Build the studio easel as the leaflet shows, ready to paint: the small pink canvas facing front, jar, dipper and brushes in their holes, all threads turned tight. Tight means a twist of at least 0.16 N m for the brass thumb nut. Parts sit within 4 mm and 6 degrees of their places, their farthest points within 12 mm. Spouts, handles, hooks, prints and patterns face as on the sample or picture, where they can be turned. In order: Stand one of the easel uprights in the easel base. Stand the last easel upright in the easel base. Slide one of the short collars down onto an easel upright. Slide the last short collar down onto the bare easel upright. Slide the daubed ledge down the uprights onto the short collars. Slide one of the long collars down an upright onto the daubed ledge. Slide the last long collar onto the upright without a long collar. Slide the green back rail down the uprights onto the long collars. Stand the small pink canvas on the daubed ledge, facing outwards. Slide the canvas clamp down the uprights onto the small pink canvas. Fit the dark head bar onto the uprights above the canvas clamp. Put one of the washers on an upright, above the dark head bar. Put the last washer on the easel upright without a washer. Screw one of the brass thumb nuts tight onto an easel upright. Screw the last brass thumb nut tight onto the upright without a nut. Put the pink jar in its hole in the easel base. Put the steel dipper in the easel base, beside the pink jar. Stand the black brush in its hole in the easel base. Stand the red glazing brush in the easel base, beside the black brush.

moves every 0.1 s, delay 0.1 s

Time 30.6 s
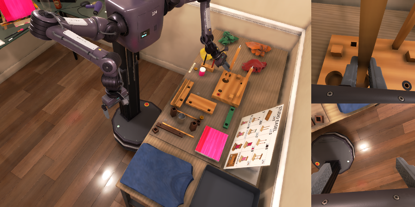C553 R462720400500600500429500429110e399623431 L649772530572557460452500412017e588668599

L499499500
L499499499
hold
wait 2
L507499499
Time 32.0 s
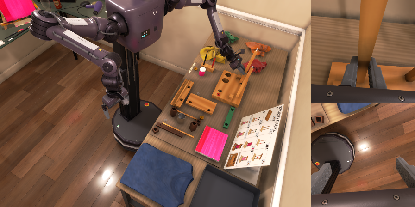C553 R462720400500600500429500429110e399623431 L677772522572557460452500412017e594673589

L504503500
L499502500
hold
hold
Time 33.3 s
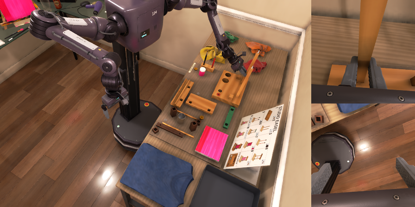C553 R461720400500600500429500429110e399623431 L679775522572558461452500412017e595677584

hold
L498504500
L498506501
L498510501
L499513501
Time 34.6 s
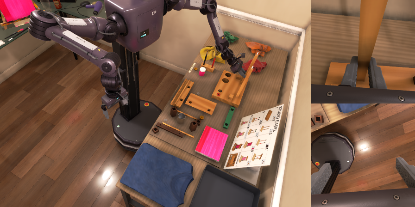C553 R461720400500600500429500429110e399623430 L679779522572557461452500412017e595679582

L499514501
L498514501
L498512501
hold
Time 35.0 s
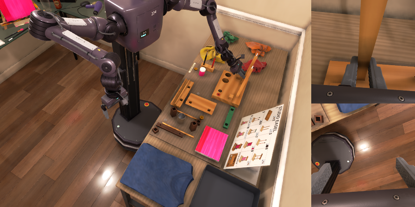C553 R461720400500600500429500429110e399623430 L679781522572557461452500412017e595681580

hold
L498504501
L498500501501500502519
L498499501
L498499501
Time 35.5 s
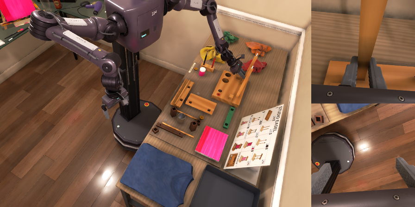C553 R462720400500600500429500429110e399623430 L679781522572557461452500412017e595681581

hold
hold
hold
hold
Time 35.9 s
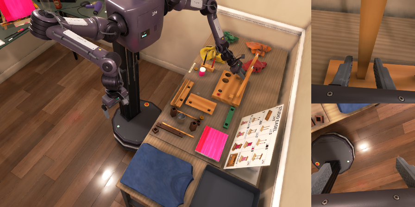C553 R462720400500600500429500429110e399623431 L679781522571558461452500412036e595680581

hold
L495495502
L490489505500500499478
L487477507
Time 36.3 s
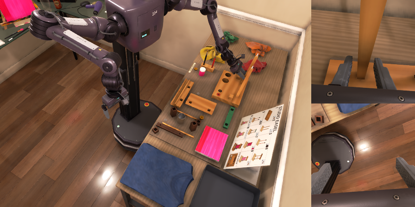C553 R462720400500600500429500429110e399623431 L678781522571558461452500412036e595679582

L487466507
L491454505
L496448502
L499446500
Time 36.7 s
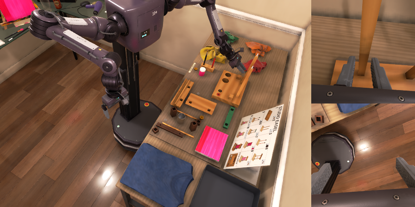C553 R462720400500600500429500429110e399623431 L674766525572558461452501412019e592670593

L499445499
L499444500
L499444501
L500445500
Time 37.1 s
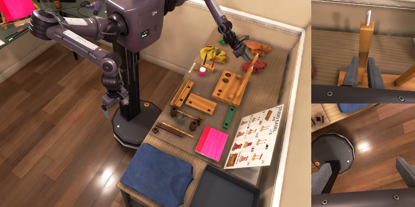C553 R462720400500600500429500429110e399623431 L673742525572558461452501412014e585661604

L502447499
L507459496
L513474493
L514493491
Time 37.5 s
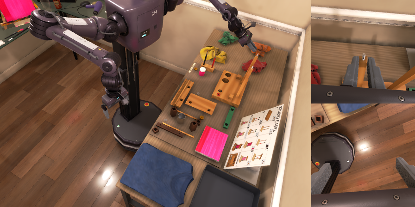C553 R461720400500600500429500429110e399623431 L675720524572558461452501412014e580657609

L511507493500500500495
L505512497
L500511501
L498507502
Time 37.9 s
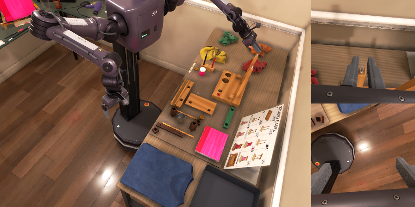C553 R462720400500600500429500429110e399623431 L680721521572558461452501412010e584659605

hold
L499500500
hold
hold
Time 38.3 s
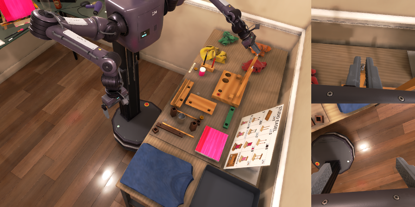C553 R461720400500600500429500429110e399623431 L680723521572558461452501412008e584659605

hold
hold
hold
hold
hold
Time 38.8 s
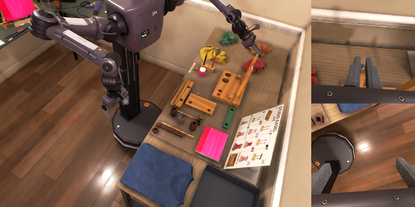C553 R462720400500600500429500429110e399623431 L680723521572558461452501412008e584659605

L498499501
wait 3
L499500500
L499502500
L499504500
L499506501
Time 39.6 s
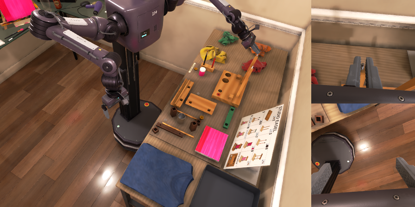C553 R462720400500600500429500429110e399623431 L680724521572558461452501412008e584659605

L499507501
L498507500
L498507500
L499507500
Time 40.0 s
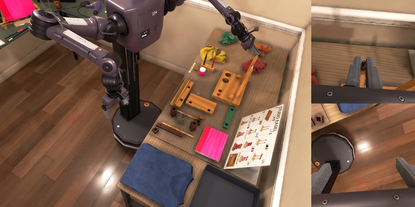C553 R462720400500600500429500429110e399623431 L680727521572558461452501412008e585659604

L499505500
L498504501
hold
hold
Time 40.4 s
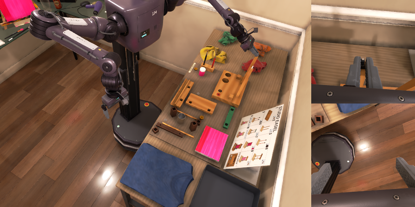C553 R461720400500600500429500429110e399623431 L680729521572557461452501412008e585660604

hold
L500505502
L500507502
L499508502
L498509502
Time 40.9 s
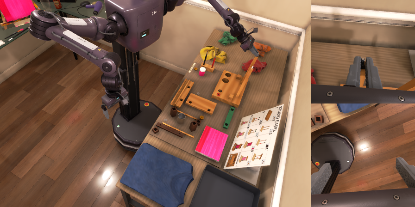C553 R461720400500600500429500429110e399623431 L680729521573557461452501412008e586660604

hold
hold
L499510502
L499511502
L498513502
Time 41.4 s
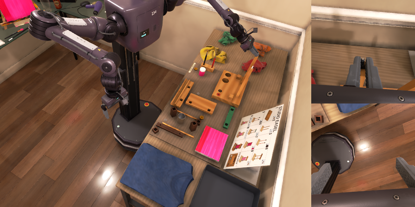C553 R461720400500600500429500429110e399623430 L680729521573556461452501412008e586660604

hold
L498514502
hold
hold
L498508503502501504500
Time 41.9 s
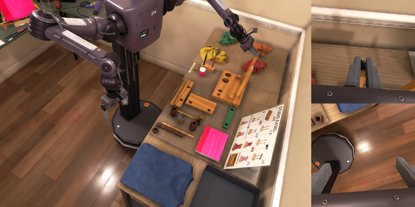C553 R461720400500600500429500429110e399623430 L680729521574555461452501412008e586660603

L497502503502501505540
L492494500502502506540
L483489495502503506540
L470493485501505506540
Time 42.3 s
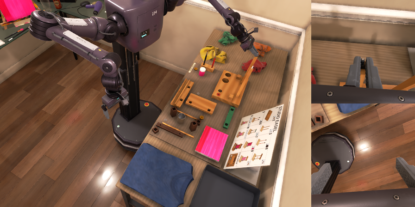C553 R462720400500600500429500429110e399623430 L679728521570560461451500413008e585660604

L458506476501508506540
L454519469501511506528
L454528463501514506500
L457533459500518506500
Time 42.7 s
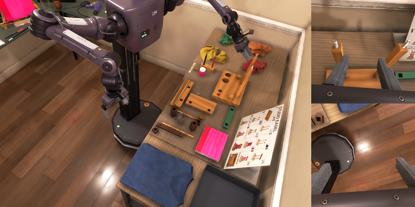C553 R461720400500600500429500429110e399623431 L662731512559567454441497419054e584659605

L459535459499521505500
L459536460499523503500
L458535461499525501500
L458535461498527500500e516514475
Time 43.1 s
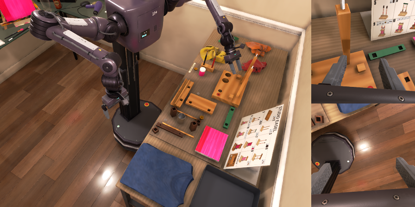C553 R462720400500600500429500429110e399623431 L643746494538570440420492441054e589664599

L458536462498528500500e516517471
L459535462498529499500e515521467
L457537463498530498500e514524462
L458536463497530498500
